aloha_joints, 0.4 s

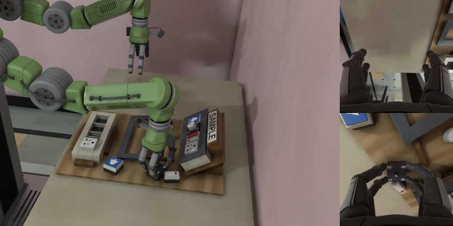R joints 4 17 39 47 133 130 67, 593 -237 44, 0 0 -100, 49 87 0, 39, tips 19 -27 146, 18 28 146, -18 27 146, -18 -27 146. L joints 3 -31 96 50 114 155 -159, 455 219 149, 0 0 -100, 0 -100 0, 126, tips 18 74 147, 18 -74 147, -18 -74 147, -18 74 147. Torso joints 678. Base. Camera 677 -1062 805, -6 82 -56, 99 11 6
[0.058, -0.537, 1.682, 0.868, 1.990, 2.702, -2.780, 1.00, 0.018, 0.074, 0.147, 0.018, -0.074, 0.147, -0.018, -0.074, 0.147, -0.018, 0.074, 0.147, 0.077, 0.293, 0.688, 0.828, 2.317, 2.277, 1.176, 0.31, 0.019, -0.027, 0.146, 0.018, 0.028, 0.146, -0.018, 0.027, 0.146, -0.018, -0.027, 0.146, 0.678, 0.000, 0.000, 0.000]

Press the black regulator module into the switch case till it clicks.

[0.059, -0.540, 1.684, 0.870, 1.990, 2.702, -2.781, 1.00, 0.018, 0.074, 0.147, 0.018, -0.074, 0.147, -0.018, -0.074, 0.147, -0.018, 0.074, 0.147, 0.062, 0.221, 0.780, 0.849, 2.271, 2.342, 1.049, 0.18, 0.019, 0.002, 0.134, 0.018, -0.014, 0.126, -0.018, -0.013, 0.126, -0.018, 0.013, 0.126, 0.678, 0.000, 0.000, 0.000]
